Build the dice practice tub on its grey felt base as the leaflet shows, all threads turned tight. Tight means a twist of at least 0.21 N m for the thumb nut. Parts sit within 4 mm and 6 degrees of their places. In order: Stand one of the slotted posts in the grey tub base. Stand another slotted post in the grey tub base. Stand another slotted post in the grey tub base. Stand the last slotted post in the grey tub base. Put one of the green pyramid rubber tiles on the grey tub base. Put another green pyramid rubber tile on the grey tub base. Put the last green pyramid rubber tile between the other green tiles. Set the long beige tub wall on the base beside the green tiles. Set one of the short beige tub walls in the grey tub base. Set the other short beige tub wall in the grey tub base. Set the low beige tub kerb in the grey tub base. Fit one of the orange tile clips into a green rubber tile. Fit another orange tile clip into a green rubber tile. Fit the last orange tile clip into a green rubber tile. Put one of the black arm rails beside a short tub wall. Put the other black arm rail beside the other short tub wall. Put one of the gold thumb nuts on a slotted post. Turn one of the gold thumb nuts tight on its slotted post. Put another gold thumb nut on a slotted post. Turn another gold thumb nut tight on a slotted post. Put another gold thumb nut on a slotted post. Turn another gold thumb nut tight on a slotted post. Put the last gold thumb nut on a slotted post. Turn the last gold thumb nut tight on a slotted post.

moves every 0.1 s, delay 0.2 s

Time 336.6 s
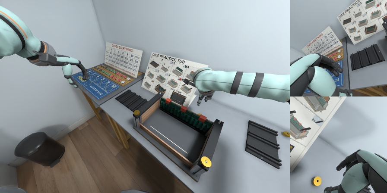C542 R575593343500600499590500543028t513511605i513567605m505537562e601532276 L435546331500600500480500402040t513487605i520435606m506434606e373529267

R504535500
R500531498
R500523498
R500515499
R500508498
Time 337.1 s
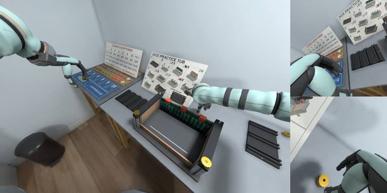C542 R580612343500600500592500539028t513511605i513567605m505537562e602543277 L435546331500600500480500402040t513487605i520435606m506434606e373529267

R500502498500500501500
hold
R501498499
hold
R502501500
R504505500
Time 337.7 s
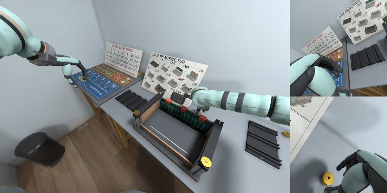C542 R580615343500600500592500539028t513511605i513567605m505537562e601546278 L435546331500600500480500402040t513487605i520435606m506434606e373529267

R504509500501500499500
R504512501t500502500i500498500
R503512501t500503500i500497500
R501510499t500501500i500499500
R500505498t500504500i500496500
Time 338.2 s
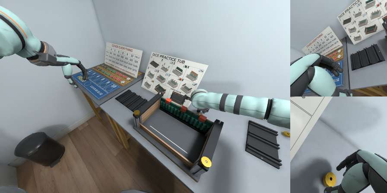C542 R582620344501600500592499539028t513512605i513567605m505537562e601549278 L435546331500600500480500402040t513487605i520435606m506434606e373529267

Rt500501500i500499500
hold
Rt500501500i500498500
Rt500505500i500495500
hold
Rt500505500i500495500
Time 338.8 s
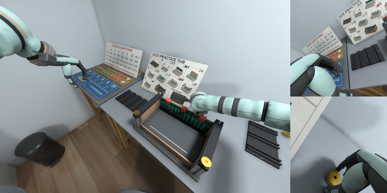C542 R582623344501600500592499539023t513515605i513563605m505537562e601551278 L435546331500600500480500402040t513487605i520435606m506434606e373529267

Rt500505500i500494500
hold
Rt500502499i500497499
Rt501507498i501493498m500500499
Rt501512497i502488497m500500497
Rt501514496i502487496
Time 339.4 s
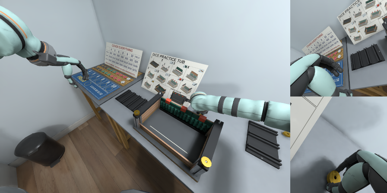C542 R582623344501600500592499539015t513520605i513558606m505537562e601551278 L435546331500600500480500402040t513487605i520435606m506434606e373529267

Ri501486496m500500497
Rt501514497m500500497
hold
Rm500500497
hold
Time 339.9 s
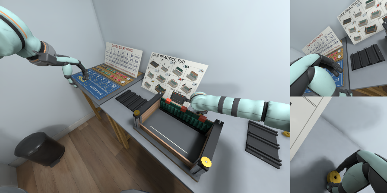C542 R582623344501600500592499539014t513521604i513557605m505537559e601551278 L435546331500600500480500402040t513487605i520435606m506434606e373529267

hold
R500493500500499500500m500500498
R499487500500498500500
R496485500500495500500
R492484501500492500500m500501498
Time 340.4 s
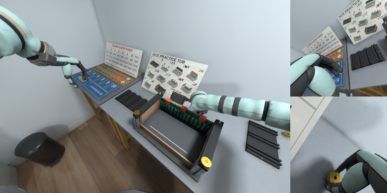C542 R581620344501600500592499540014t513521604i512557605m505537555e601550278 L435546331500600500480500402040t513487605i520435606m506434606e373529267

R491486501500491500500
R491488502500490500500
R491489502500490501500
R491490502500490501500
R490490502500489500500
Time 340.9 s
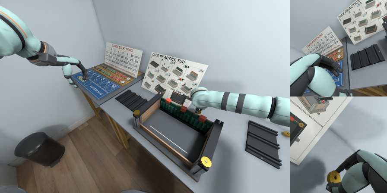C542 R577614345501600500584499554014t513521604i512557605m505538553e602547277 L435546331500600500480500402040t513487605i520435606m506434606e373529267

R490489502500488500500
R487488503500487500500
R485487503501485500500
R484486504501483501500
R484486504500482501500
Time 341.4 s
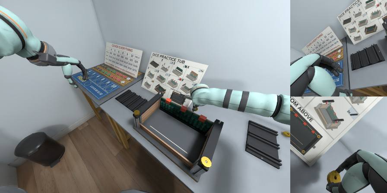C542 R570609348501600500570499572014t513521604i512557605m505538553e603545277 L435546331500600500480500402040t513487605i520435606m506434606e373529267

R484485504500482500500
R483485504500481500500t500514496
R483485504500481501500
R483485504500482501500
R483485504500482500500
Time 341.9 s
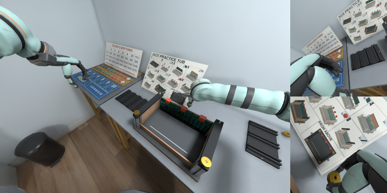C542 R561602351500600500540500592014t513521604i512557605m505538553e603544276 L435546331500600500480500402040t513487605i520435606m506434606e373529267

R483485505501482500500
R483485505501482501500
R484485504500482501500
R484485504500482500500
R483485504500482500500
